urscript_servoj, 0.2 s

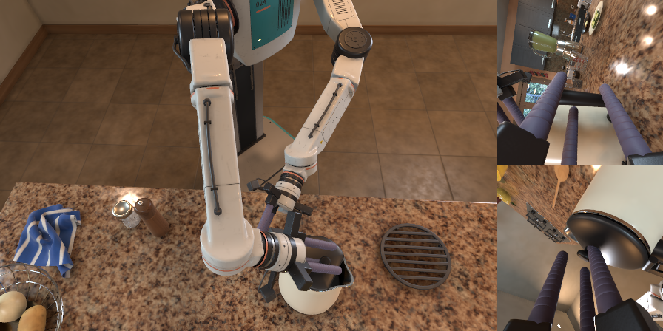R joints 128 23 -24 59 88 -88 8, 781 -454 230, 48 64 -60, -37 -48 -80, 39. L joints 77 -21 81 50 -26 8 45, 641 -502 128, 40 -90 -16, -51 -8 -85, 62. Torso joints 782. Camera 841 -679 896, -44 32 -84, 65 76 -5
servoj([2.2286, 0.3992, -0.4189, 1.0247, 1.5435, -1.5400, 0.1318]) # right
rq_move(170) # right
servoj([1.3369, -0.3740, 1.4191, 0.8650, -0.4488, 0.1401, 0.7941]) # left
rq_move(119) # left
set_torso([0.782])

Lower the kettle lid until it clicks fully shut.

servoj([2.2923, 0.4114, -0.4358, 1.0364, 1.5146, -1.5653, 0.1605]) # right
rq_move(155) # right
servoj([1.3994, -0.2745, 1.3677, 1.0507, -0.4160, 0.2366, 0.7868]) # left
rq_move(110) # left
